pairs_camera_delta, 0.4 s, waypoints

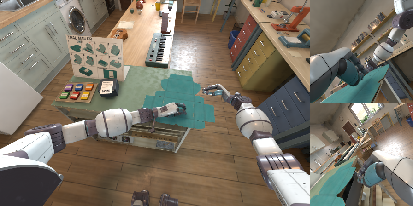R 384 -91 938, -92 4 39, 20 -80 56, 0, tips 21 49 153, 30 65 154, 6 64 154. L 178 59 772, 81 16 57, -54 58 61, 0, tips 19 -53 149, 32 -64 154, 5 -64 154. Base. Head 8 55. Camera 1503, 0 -57 -82

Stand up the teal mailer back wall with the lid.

R: position x=-52 y=-5 z=+19 rotation rx=+0.0 ry=-0.3 rz=-0.4 grip=+1 thumb thumb_x=+2 thumb_y=+13 thumb_z=-6 index index_x=+0 index_y=-10 index_z=-4 middle middle_x=+0 middle_y=-5 middle_z=-2 | L: position x=-1 y=+18 z=+31 rotation rx=+0.1 ry=-0.4 rz=-0.5 thumb thumb_x=+3 thumb_y=-12 thumb_z=-4 index index_x=-1 index_y=+11 index_z=-5 middle middle_x=+1 middle_y=+5 middle_z=-2 | base forward=+0 left=+0 turn_left=+0.0 | head pan=-0.1 tilt=-0.1
